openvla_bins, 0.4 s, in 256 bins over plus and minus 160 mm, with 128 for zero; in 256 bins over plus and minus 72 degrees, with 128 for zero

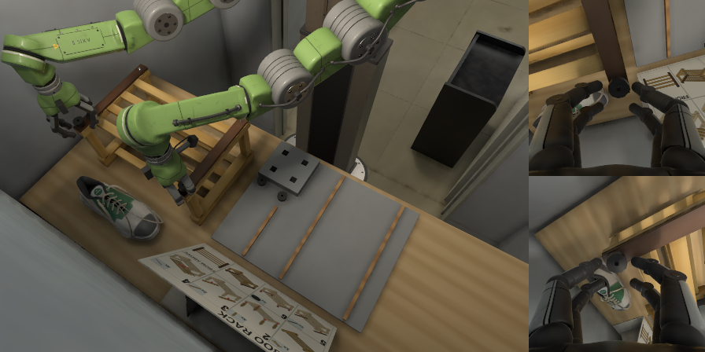R -505 -140 1034, 5 49 87, 85 -47 22, 40, tips 18 -28 147, 18 28 147, -18 28 146, -18 -28 146. L -213 28 924, 5 49 87, 63 66 -41, 40, tips 18 28 146, 18 -28 146, -18 -28 147, -18 27 146. Base. Camera 1024, -4 -49 -87

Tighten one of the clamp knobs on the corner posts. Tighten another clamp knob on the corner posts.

134 119 132 124 85 52 83 128 128 128 128 128 128 128 128 128 128 128 128 138 131 126 124 84 52 82 128 128 128 128 128 128 128 128 128 128 128 128 128 128 128
